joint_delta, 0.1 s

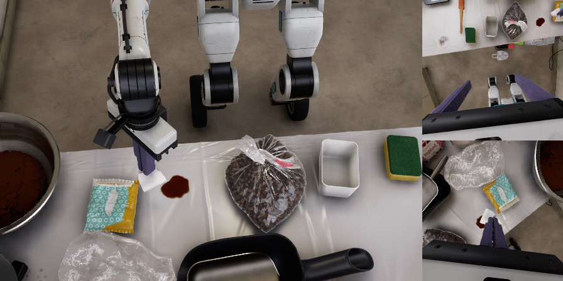R joints 76 18 -40 34 41 -100 53, 649 -332 100, 3 -5 -100, -76 -65 1, 3. L joints 134 24 -101 89 -51 98 -116, 408 90 366, 1 0 -100, 0 -100 0, 128. Torso joints 306. Camera 1117 -248 958, -51 5 -86, 8 100 0

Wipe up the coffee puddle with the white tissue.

R500469506452512514483503 L516550498543506514496500
